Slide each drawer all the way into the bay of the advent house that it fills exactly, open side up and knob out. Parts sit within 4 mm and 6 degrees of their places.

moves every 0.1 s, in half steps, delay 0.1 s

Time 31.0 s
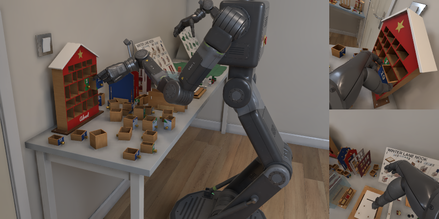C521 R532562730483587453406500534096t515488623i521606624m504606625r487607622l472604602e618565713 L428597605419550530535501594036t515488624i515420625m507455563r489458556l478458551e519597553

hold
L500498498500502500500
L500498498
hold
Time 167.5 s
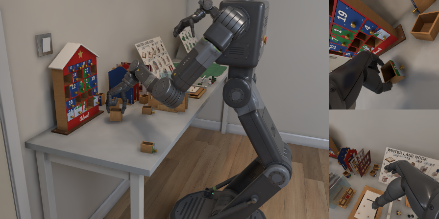C521 R532562730483586453406500534096t515488623i521606624m504606625r487607622l472604602e618565713 L449632593497597474599500489031t515485624i515423625m506456572r490460564l479461558e508591530

L507494480500566500500t501484498i502515498m500500497r500500497l501499497
L505510482502560500500m500500497
L504520490502542500500m500500497r500500497l500500498
L502516496m500500497r500500497l500500498
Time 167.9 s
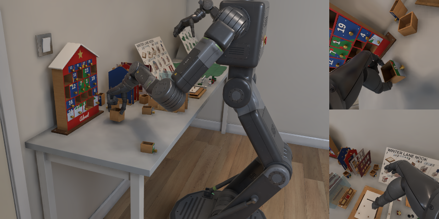C521 R532562730483587453406500534096t515488623i521606624m504606625r487607622l472604602e618565713 L449633590488597477589500454030t515485624i516423626m506456568r490460561l479460555e509588519

L500506498500506500500
Li501515497m500500497r500499498l500499498
hold
hold
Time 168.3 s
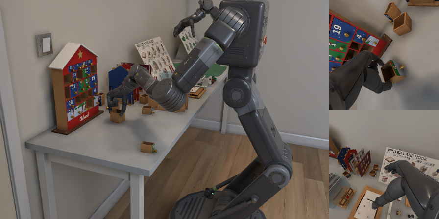C521 R532562730483586453406500534096t515488623i521606624m504606625r487607622l472604602e618565713 L449635590487597477586500449030t515485624i516423625m506456565r490460558l479460553e509588516

Lt500492499i500507499
Lt500499500i500500501m500500501r500501501l500500501
Lt500501500i500499500
Lt500502500i501499500
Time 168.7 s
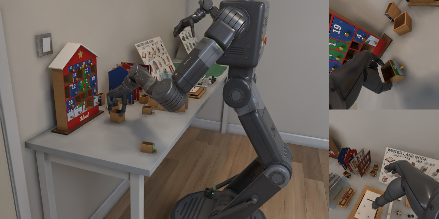C521 R532562730483587453406500534096t515488623i521606624m504606625r487607622l472604602e618565713 L449635590487597478586500450032t515486624i515421626m506456565r491460558l478460553e509588516

Lt500502500i500499500
L502500500498500502500t500503500i500498500
L509502514479502511500i500497500
L519502529461502522500m500500504r500500502l500500502e489508562
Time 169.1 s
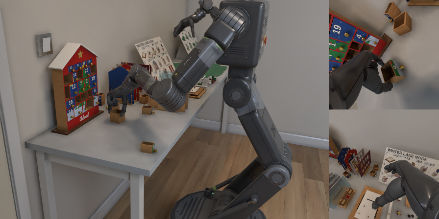C521 R532562730483587453406500534096t515488623i521606624m504606625r487607622l472604602e618565713 L450635590486596476586500450036t515488624i515419626m506456565r491461559l478460553e509588516

L524502539453502528500m500500506e488510580
L522502535457502528500m500500506r500500505
L513500519473502517500m500500505l500500502
Lr500499503
